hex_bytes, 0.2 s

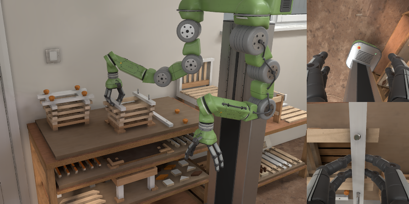R -218 589 1696, 4 100 2, -86 4 -52, 22, tips 18 -18 146, 18 20 146, -18 20 146, -18 -18 145. L 217 660 1151, 0 100 0, -77 0 64, 126, tips 18 74 147, 18 -74 147, -18 -74 147, -18 74 147. Base. Camera 770, 0 33 95, 100 -1 0

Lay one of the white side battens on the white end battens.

801801808800800800D328016F08728009758A480097E8AA8006A489A800800800800800800000800800800800800800800800800800800800800800800
